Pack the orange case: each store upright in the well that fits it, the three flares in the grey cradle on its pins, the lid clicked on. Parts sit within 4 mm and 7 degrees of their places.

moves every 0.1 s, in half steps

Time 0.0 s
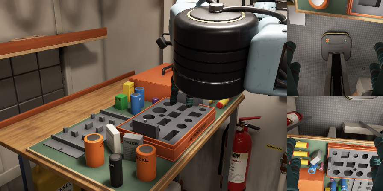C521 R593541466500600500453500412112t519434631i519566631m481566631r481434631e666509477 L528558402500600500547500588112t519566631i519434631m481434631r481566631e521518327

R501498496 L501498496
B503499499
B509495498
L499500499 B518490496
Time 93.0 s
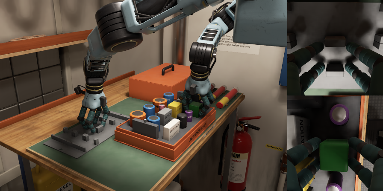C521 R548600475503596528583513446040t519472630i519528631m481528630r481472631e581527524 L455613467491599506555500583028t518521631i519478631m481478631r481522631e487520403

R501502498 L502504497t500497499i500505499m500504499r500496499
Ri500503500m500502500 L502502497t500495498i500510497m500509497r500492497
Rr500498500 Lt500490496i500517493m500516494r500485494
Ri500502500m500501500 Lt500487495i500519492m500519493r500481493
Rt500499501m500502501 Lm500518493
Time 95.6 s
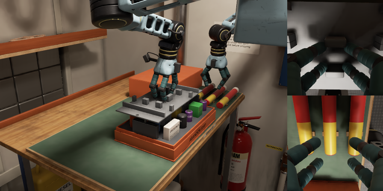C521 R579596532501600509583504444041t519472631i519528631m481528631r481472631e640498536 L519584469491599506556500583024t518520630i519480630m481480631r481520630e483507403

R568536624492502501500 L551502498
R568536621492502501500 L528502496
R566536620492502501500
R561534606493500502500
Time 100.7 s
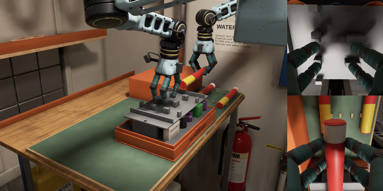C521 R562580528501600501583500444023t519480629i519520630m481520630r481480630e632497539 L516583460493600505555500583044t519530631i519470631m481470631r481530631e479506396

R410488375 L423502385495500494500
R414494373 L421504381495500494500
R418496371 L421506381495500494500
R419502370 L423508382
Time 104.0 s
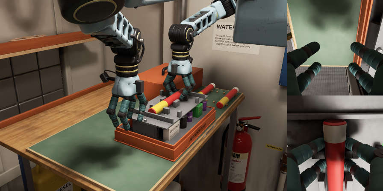C521 R533590483500600499583499444023t519480629i519520630m481520630r481480630e586513534 L489585420500600500556500583044t519530631i519470631m481470631r481530631e481498350

R503500500t500512496i500478491m500479491r500523490
Rt500504499i500492498m500492498r500508498
Rt500499500i500501500m500501500r500499500
Rt500498500i500503500m500503500r500498500
hold
Rt500499500
R503498500
R503484500502502501500
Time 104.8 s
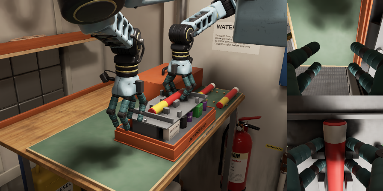C521 R533590483500600499583499444029t519477630i519523630m481523630r481478630e586513534 L489585420500600500556500583044t519530631i519470631m481470631r481530631e481498350

R503466500t500497500i500502500m500502500r500497500
R504454501t500498500
R507452508502500501500t500498500i500503500m500503500r500496500
R520464530t500498501i500503501m500503501
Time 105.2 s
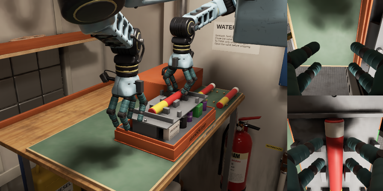C521 R533583484499600500582501443034t519475630i519525630m481525630r481475630e587510536 L489585420500600500556500583044t519530631i519470631m481470631r481530631e481498350

R533478556500500503500t500497501i500503501m500503501r500497501
R552490588502500504500
R568498611i500502500
R579502627505500504500m500501500r500499500e628462524
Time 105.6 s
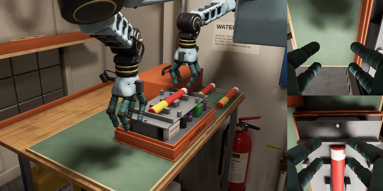C521 R541581498497600501582503443039t519473631i519527631m481527631r481472631e599507540 L489585420500600500556500583044t519530631i519470631m481470631r481530631e481498350

R581508630505500504500
R582514632505500504500m500501500
R581522630505500504500
R579530629505500504500
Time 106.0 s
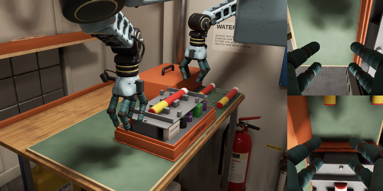C521 R552583516495600502582505444039t519473631i519528631m481528631r481472631e620501542 L489585420500600500556500583044t519530631i519470631m481470631r481530631e481498351

R579536629505500504500t500499500
R579540629505500504500
R579542629505500504500
R577546628506500505500
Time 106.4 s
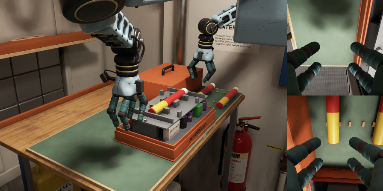C521 R565591539493600504582508444040t519472631i519528631m481528631r481472631e634498538 L489585420500600500556500583044t519530631i519470631m481470631r481530631e481498351

R576550627
R577552625506500505500
R575552621
R569548612506500505500
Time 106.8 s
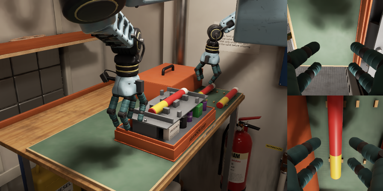C521 R576599559491599506582511444040t519472631i519528631m481528631r481472631e639497537 L489585420500600500556500583044t519530631i519470631m481470631r481530631e481498351

R558544597
R546534573505500504500
R531524550
R519512529
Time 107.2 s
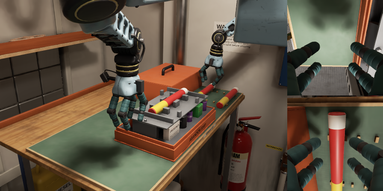C521 R583605571489599507582513444040t519472631i519528631m481528631r481472631e639499537 L489585420500600500556500583044t519530631i519470631m481470631r481530631e481498351

hold
hold
hold
hold
R498514496
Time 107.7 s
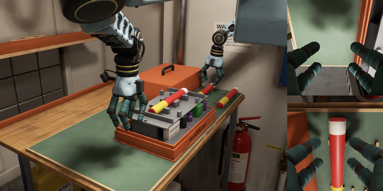C521 R584605572489599508582514444040t519472631i519528631m481528631r481472631e638499537 L489585420500600500556500583044t519530631i519470631m481470631r481530631e481498351

R496528495
R498540493e470514510
R501544496502502501500
R500536497
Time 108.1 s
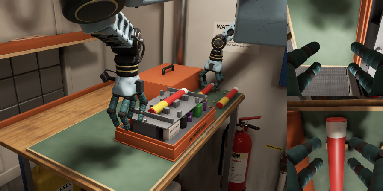C521 R584611571489599508582514444040t519472631i519528631m481528631r481472631e635501538 L489585420500600500556500583044t519530631i519470631m481470631r481530631e481498351

R501526498t500505500i500494500m500494500r500506500
R501514498500500500500t500511500i500488500m500488500r500512500
R501508498t500511500i500488500
Rt500502500i500495499m500495499r500505499
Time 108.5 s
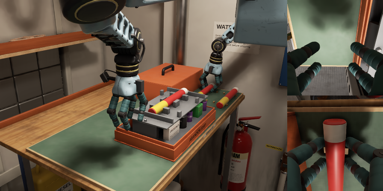C521 R584614571489599508582514444026t519479631i519521632m481521632r481479632e633502538 L489585420500600500556500583044t519530631i519470631m481470631r481530631e481498350

Rt500507497i500486495m500486495r500514495
Rt500515493i500475488m500474488r500525488
Rt500520492i500470485m500470485r500531485
Rm500470485
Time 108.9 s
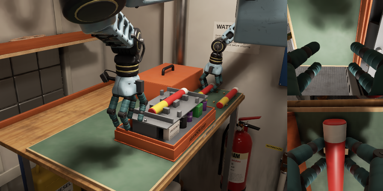C521 R584614571489599508582514444023t519480630i519520631m481520631r481480630e632503539 L489585420500600500556500583044t519530631i519470631m481470631r481530631e481498351

Rt500518493r500529486
R501498498
R500488497
R499470494
R494442481
R487418463
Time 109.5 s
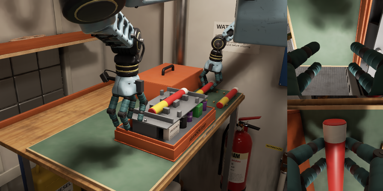C521 R583609570489599508582514444023t519480630i519520631m481520631r481480630e635501538 L489585420500600500556500583044t519530631i519470631m481470631r481530631e481498351

R480396443
R470384426
R463384409
R458392398
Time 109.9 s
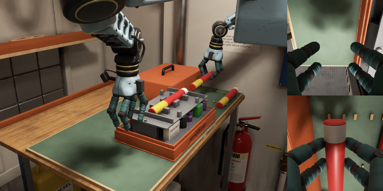C521 R578592559489599509582514444023t519480630i519520631m481520631r481480630e644495534 L489585420500600500556500583044t519530631i519470631m481470631r481530631e481498351

R453406384
R449422376
R446444367497500500500
R444466360
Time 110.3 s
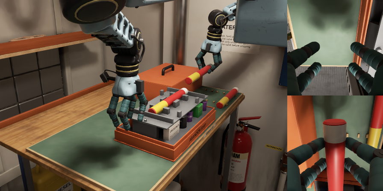C521 R570581540489599509582514444023t519480630i519520631m481520631r481480630e646493533 L489585420500600500556500583044t519530631i519470631m481470631r481530631e481498351

R443482354
R441492353
R441496353e404532537
R441498353e386538534
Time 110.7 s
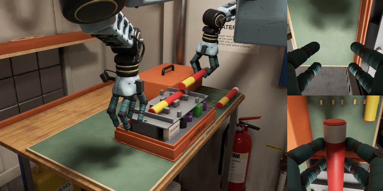C521 R561580518489599509582514444023t519480630i519520631m481520631r481480630e636497538 L489585420500600500556500583044t519530631i519470631m481470631r481530631e481498351

R441498353e373542529
R444498353e357546517
R444500353 L501500498
R444504356
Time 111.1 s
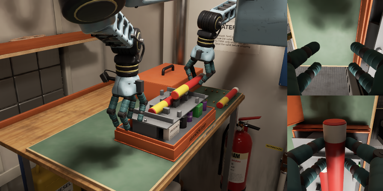C521 R552580495489599509582514444023t519480630i519520631m481520631r481480630e614504542 L489585420500600500556500583044t519530631i519470631m481470631r481530631e481498351

R449512369
R455518388
R468520415
R481518441498500503500
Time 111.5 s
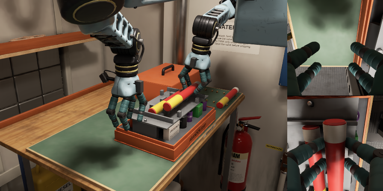C521 R545582480489599509582514444023t519480630i519520631m481520631r481480630e593513537 L489585420500600500556500583044t519530631i519470631m481470631r481530631e481498351

R490512466
hold
hold
hold
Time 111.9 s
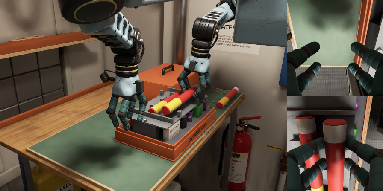C521 R543584475488599508581514444023t519480630i519520631m481520631r481480630e590516535 L489585420500600500556500583044t519530631i519470631m481470631r481530631e481498351

hold
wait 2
R505500504
hold
hold
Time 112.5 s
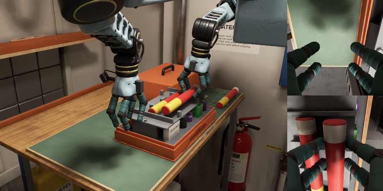C521 R543584476488599508581514444023t519480630i519520631m481520631r481480630e590516535 L489585420500600500556500583044t519530631i519470631m481470631r481530631e481498351

hold
hold
R503506500497500500500
R504514498e498498499
R504524498
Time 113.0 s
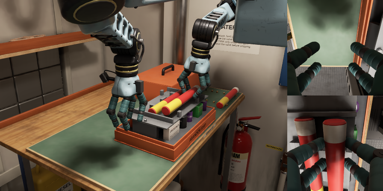C521 R544585476488599507581514444023t519480630i519520631m481520631r481480630e590516535 L489585420500600500556500583044t519530631i519470631m481470631r481530631e481498351

R504526498
R503524500
R503518500
hold
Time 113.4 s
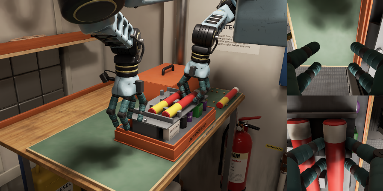C521 R544589476488599507581514444023t519480630i519520631m481520631r481480630e590517534 L489585420500600500556500583044t519530631i519470631m481470631r481530631e481498351

R503504500
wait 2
R503500500500500500500t500509497i500484494m500484494r500516494
Rt500501500i500501500m500501500r500501500
Rt500498500i500502500m500502500r500498500
Rt500497500i500503500m500503500r500497500
hold
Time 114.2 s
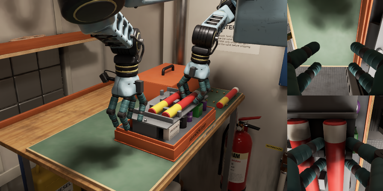C521 R544590476488599507581514444028t519478630i519522631m481522631r481478631e590517534 L489585420500600500556500583044t519530631i519470631m481470631r481530631e481498351

hold
R503492500
R503474500i500501500m500501500r500499500
R503460502498500499500t500497501i500504500m500504500r500496500
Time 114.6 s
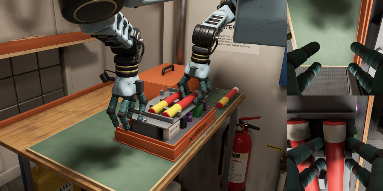C521 R544589476488599507581514444031t519477630i519524631m481524631r481477631e590517534 L489585420500600500556500583044t519530631i519470631m481470631r481530631e481498351

R505452504500500497500t500496501r500495500
R515460516498500496500t500496501i500504500m500504500
R533474539496500495500
R555486567496500495500
